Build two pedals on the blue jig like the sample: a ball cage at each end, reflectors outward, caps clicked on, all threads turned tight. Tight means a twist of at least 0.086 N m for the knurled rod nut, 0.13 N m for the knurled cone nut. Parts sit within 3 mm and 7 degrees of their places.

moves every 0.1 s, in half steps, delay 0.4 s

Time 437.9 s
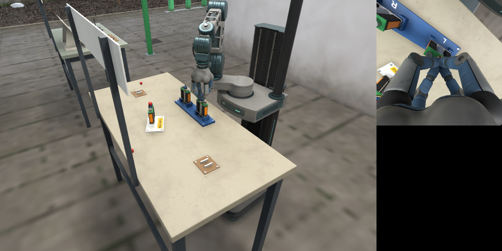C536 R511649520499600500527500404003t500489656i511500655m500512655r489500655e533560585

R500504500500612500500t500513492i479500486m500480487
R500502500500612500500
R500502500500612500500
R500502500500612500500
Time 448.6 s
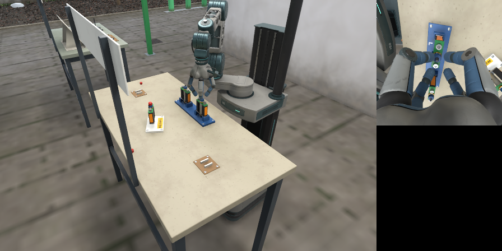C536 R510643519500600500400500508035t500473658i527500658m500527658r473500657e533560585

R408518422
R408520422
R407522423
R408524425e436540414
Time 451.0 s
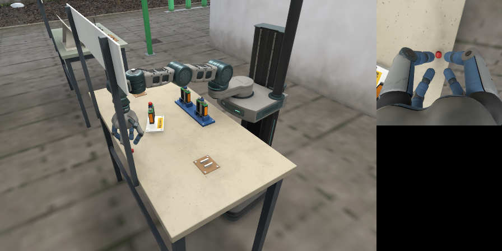C536 R428667453500600500400500508035t500473658i527500658m500527658r473500657e484609499

R500528500
R500514500
R500504500
hold
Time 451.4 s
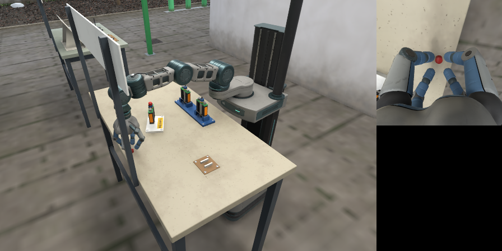C536 R428676453500600500400500508035t500473658i527500658m500527658r473500657e485607498

hold
Rt500505500i495500500m500495500r505500500
hold
Rt500506500i495500500m500495500r505500500
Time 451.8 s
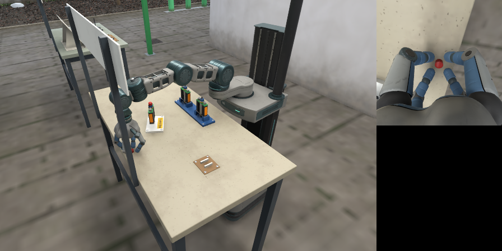C536 R429679453500600500400500508035t500473658i527500658m500527658r473500657e484608499

Rt500506500i495500500m500495500r505500500
Rt500506500i495500500m500495500r505500500
Rt500506500i495500500m500495500r505500500
Rt500506500i495500500m500495500r505500500
Rt500506500i495500500m500495500r505500500
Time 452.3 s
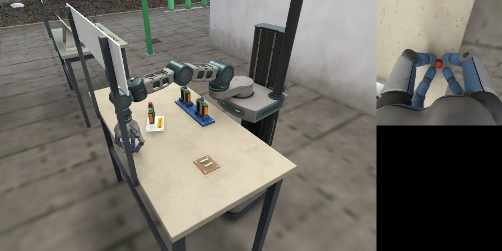C536 R429679453500600500400500508025t500479658i522500658m500523658r477500657e484608499

Rt500500499i499500500m500500499r505500500
Rt500504498i495500498m500494497r504500498
Rt500507496i491500495m500489495r508500495
Rt500508496i489500494m500488494r509500494
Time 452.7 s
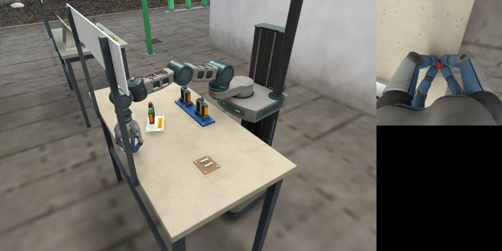C536 R429679453500600500400500508015t500485658i517500658m500519658r482500658e484608499

Rm500489495r509500495
Ri491500495
hold
hold
R501484501
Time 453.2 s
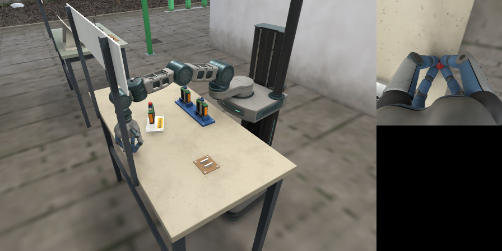C536 R428679453500600500400500508013t500486658i516500657m500518658r484500657e484608499

R506468503
R522448517500492500500
R542438535500482500500
R560432553500474500500
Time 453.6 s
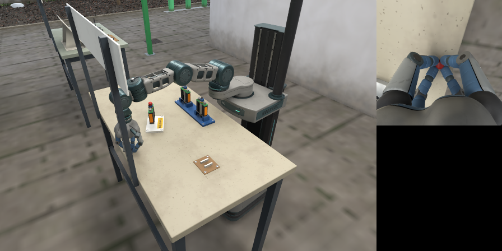C536 R429679453500600500400500508013t500486657i516500657m500518658r484500657e485608499

R573440561501466499500
R580448565501458499500
R580454565501454499500
R580458565500452497500
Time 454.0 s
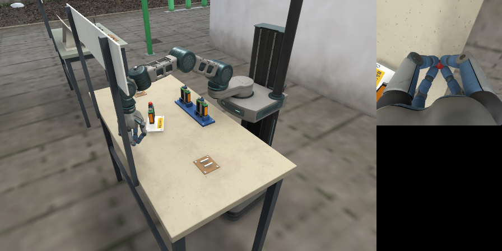C536 R435668458499600500400499499013t500486657i516500657m500518658r484500657e488594503

R581462564501452496500
R580464565503450497500
R580466565501448499500
R580468565501448499500
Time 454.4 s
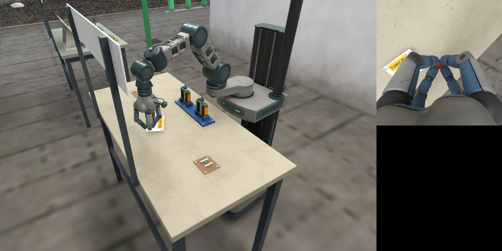C536 R451657472499600499405499468013t500486657i516500657m500518658r484500657e501572517

R580470565503450497500
R581472566503450497500
R582474568501452499500
R584476569501454499500
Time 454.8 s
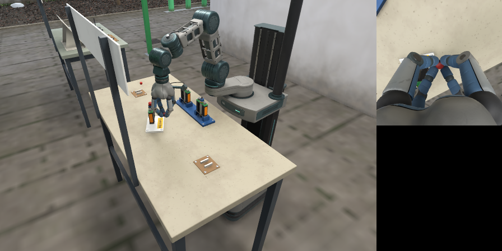C536 R469649486499600499423498436013t500486657i516500657m500518658r484500657e515562533

R587478569503456497500
R585482568503462497500
R581486566503470497500e538528597
R570494558501482496500e525530584
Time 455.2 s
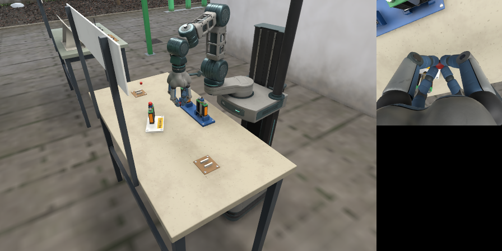C536 R486643500498600499451498413013t500486657i516500657m500518658r484500657e529559552

R556502546501490496500e519528565
R538510530e511520540
R522514515e505510517
R508510506e504502501
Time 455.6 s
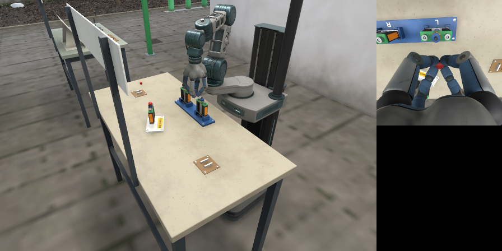C536 R504640514499600499475499403013t500486657i516500657m500518658r484500657e541563573

hold
hold
hold
R500506500
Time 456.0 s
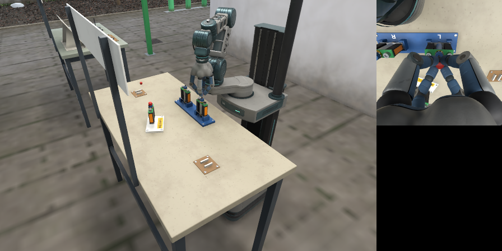C536 R511643520500600500477500403013t500486657i516500657m500518658r484500657e543568584

R500514500e491494503
R500518500e486492503
R500516500e487494504
R501514499e490494501
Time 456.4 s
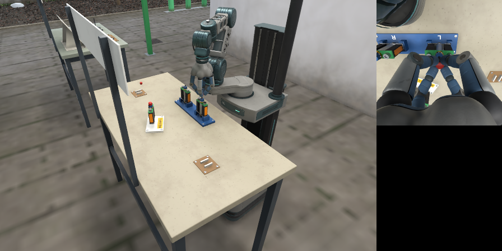C536 R511643520500600500477500403013t500486657i516500657m500518658r484500657e544568584

R501512499e493494501
R500510500t500506498i491501496r509501496
hold
hold
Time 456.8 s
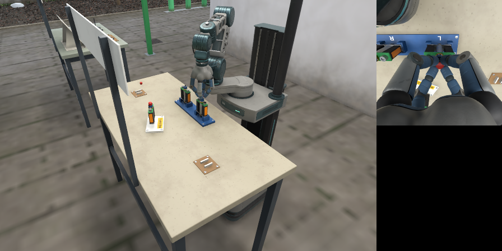C536 R511646520500600500477500403013t500486657i516500657m500518658r484500657e541567584

hold
Rt500508496i488501494m501486493r512501494
R500502497t500515492i478501488m500476487r521501488e491496503
Rt500521487i469501480m500468478r530501480e489494503
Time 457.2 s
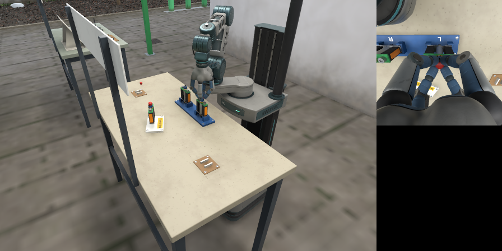C536 R511648520500600500477500403013t500485658i516500657m500518658r484500657e540566584

R499502499t500521487i470501480m500468478r530501480
R499504499t500521487i470501480r530501480
R500506497i470501480r530501480e492492500
R500508497i470501480r530501480e487490501
R499510499e490492498
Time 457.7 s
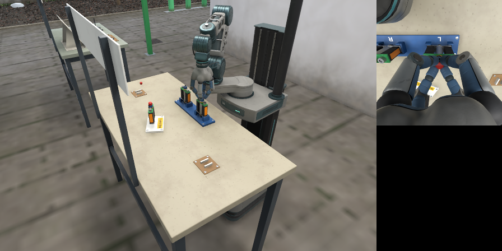C536 R511648520500600500477500403011t500486657i515500657m500517657r485500657e539565584

R499512499e493496498
Re493496498
R500512497
hold
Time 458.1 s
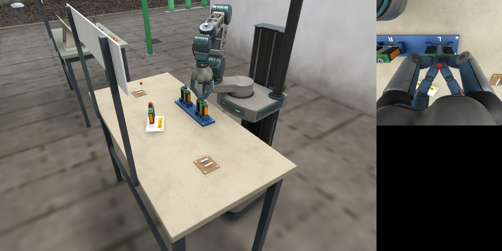C536 R511648520500600500477500403011t500486657i515500657m500516657r485500657e538564585

hold
R499514499
R499516499
Re490492496
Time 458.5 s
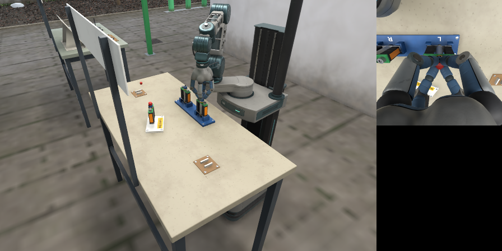C536 R511648520500600500477500403011t500486657i515500657m500516657r485500657e536564585

R499518499
hold
R500518497
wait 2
R500514497e492492494
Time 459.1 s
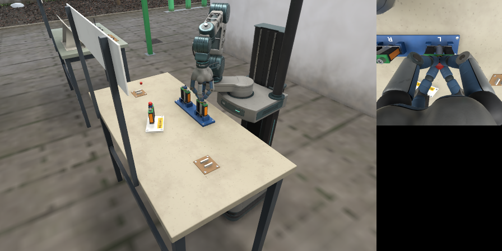C536 R511649520500600500477500403011t500486657i515500657m500516657r485500657e535563585

R500510497e490490496
R500506497e492492497
R500502497
R500498497
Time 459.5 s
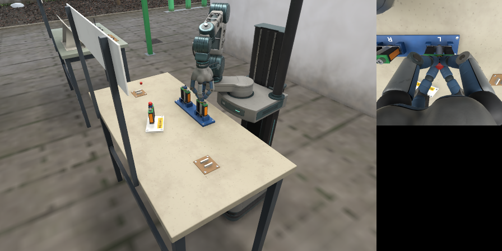C536 R511649520500600500477500403011t500486657i515500657m500516657r485500657e535563585

R500496497
R500494497
hold
hold
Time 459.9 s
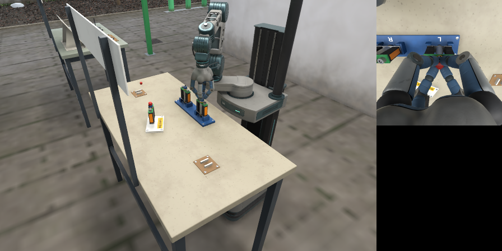C536 R511648520500600500477500403011t500486657i515500657m500516657r485500657e534562585

R500500500
hold
hold
hold
R500500500
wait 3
R499498499t500515492i478500487m500477487r522500487
R500496497t500505498i493500497m500493497r507500497
R500494497t500499500i501500500m500501500r499500500
R500496497t500497500i503500500m500503500r497500500
Rt500494499i505500499m500505499r495500499
Rt500492499i508500499m500508499r492500499
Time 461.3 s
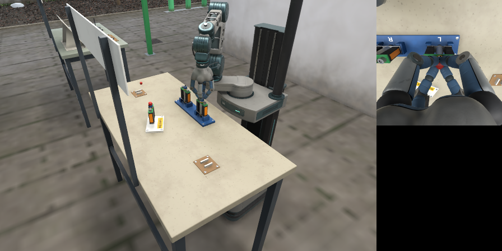C536 R511648520500600500477500403011t500486657i515500657m500516657r485500657e534562585

Rt500492499i506500500m500504500r493500500
Rt500496501i503500501r497500501
R500498500t500496501i504500501m500503501r496500501
R500486500e497496506
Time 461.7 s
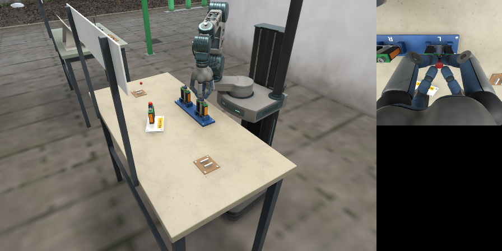C536 R511648520500600500477500403020t500481657i519500657m500520657r481500657e534562585

R499470501t500498500i503500500
R491462511r499500500
R480460522
R457468545
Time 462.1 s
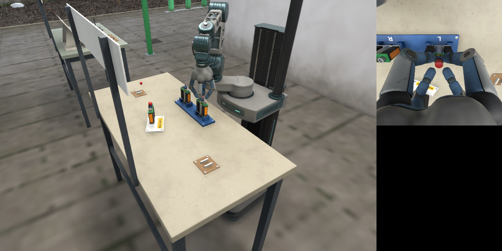C536 R511647520500600500477500403030t500475658i524500657m500524657r475500657e534562585

R437478567
R424490582
R416500589
R415508593
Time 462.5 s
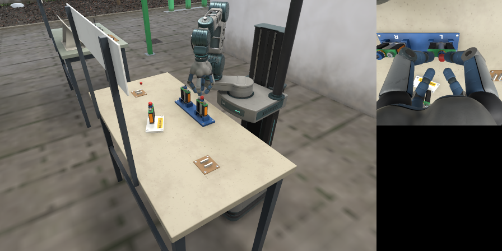C536 R508639523500600500477500403035t500473658i527500658m500527658r473500658e537562590

R415510590
R415512590
R415516590
R415518590
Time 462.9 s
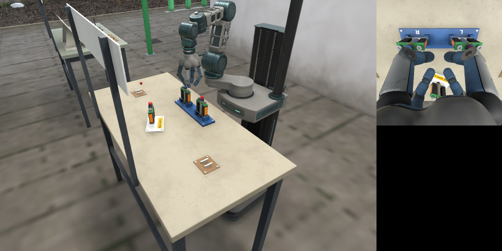C536 R494637539501600500477500403035t500473658i527500658m500527658r473500658e543561590

R415520590
R415522590
R415522590
R415524590
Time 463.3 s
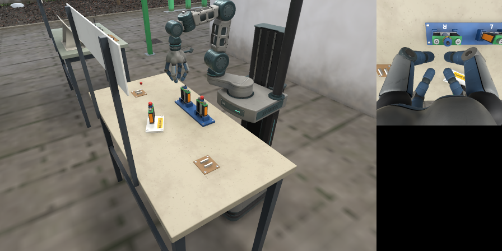C536 R476640559501600499477500403035t500473658i527500658m500527658r473500658e540559587

R414526589e425522523
R414528589
R416528589
R415530588
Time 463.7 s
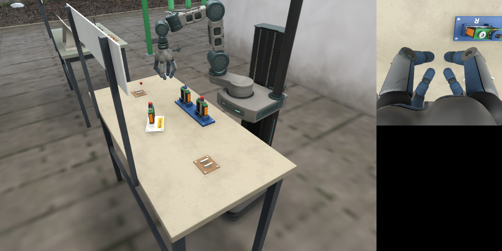C536 R458644578501600499477500403035t500473658i527500658m500527658r473500658e526560587

R415532588
R415534588
R415536585
R421538579
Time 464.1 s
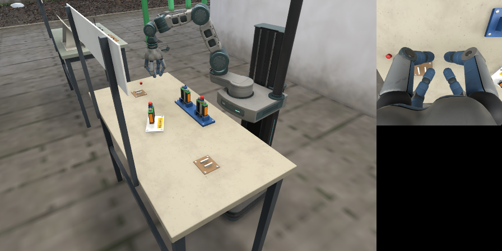C536 R440649598501600499477500403035t500473658i527500658m500527658r473500658e509566592

R427540574
R437538561
R450534546
R468530528
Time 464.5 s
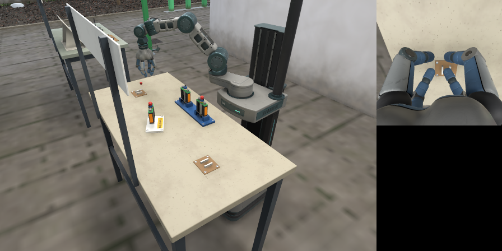C536 R423656617501600499477500403035t500473658i527500658m500527658r473500658e491579600

R483524514
R491512506
hold
hold
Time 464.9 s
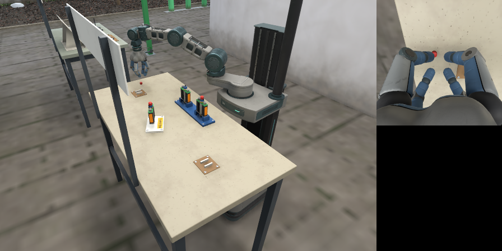C536 R410664631501600499477500403035t500473658i527500658m500527658r473500658e477599606

hold
hold
hold
R500514497
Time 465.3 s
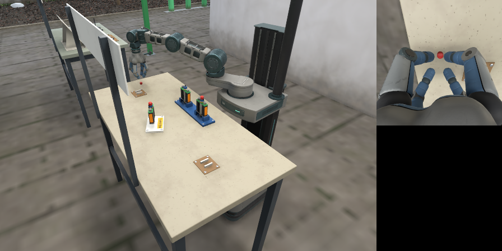C536 R408667633501600500477500403035t500473658i527500658m500527658r473500658e474605606

R500530497
R500546497
R500552497
R500542497
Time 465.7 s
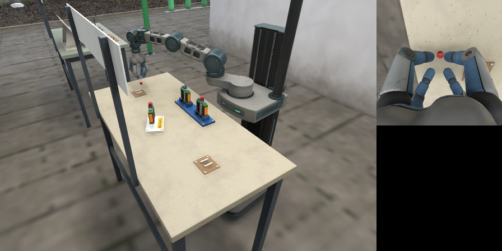C536 R408667633500600500477500403035t500473658i527500658m500527658r473500658e474605606

R500528497
R500514500
hold
hold
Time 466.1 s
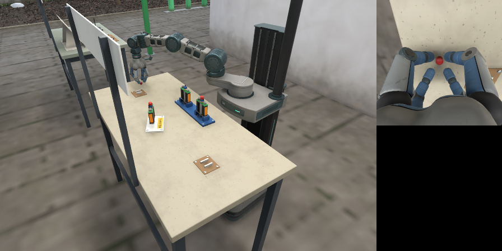C536 R408678632501600500477500403035t500473658i527500658m500527658r473500658e474606606

Rt500506500i495500500m500494500r505500500
hold
Rt500506500i495500500r505500500
Rt500506500i495500500m500494500r505500500
Rt500506500i495500500m500494500r505500500
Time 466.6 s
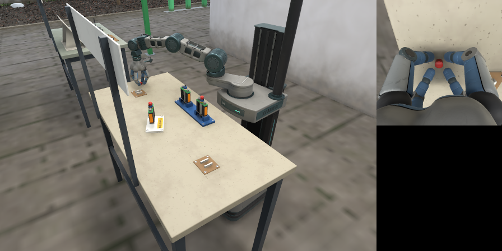C536 R408679632500600500477500403033t500474658i527500658m500526658r474500658e474606606

Rt500506500i495500500m500494500r505500500
Rt500506500i495500500m500494500r505500500
Rt500501500i495500500m500499500r505500500
Rt500500499i499500500r506500500
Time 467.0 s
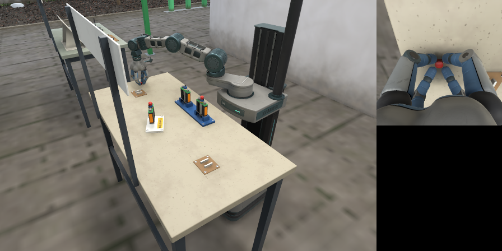C536 R408679632500600500477500403018t500482658i520500658m500519658r480500658e474606606

Rt500505498i495500498m500493497r504500498
Rt500509496i491500495m500488494r508500495
Rt500510496i489500494m500487494r509500494
Rt500508496
hold
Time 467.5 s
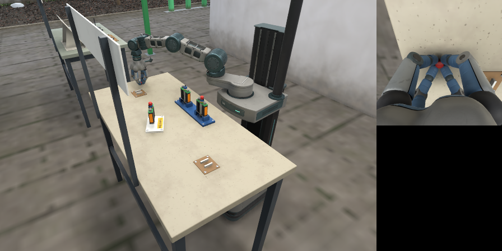C536 R408679632500600500477500403015t500483658i518500659m500518659r484500659e474606606

hold
R501486499
R507466493
R524444476e533436496
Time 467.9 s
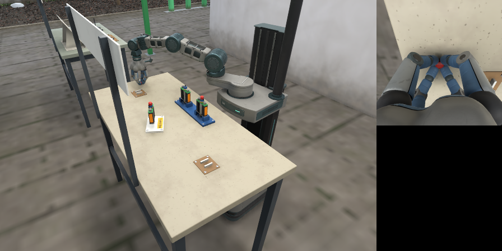C536 R408679632500600500477500403013t500485658i517500657m500517658r484500657e474606606

R547432457
R567430440
R580436425
R586444417
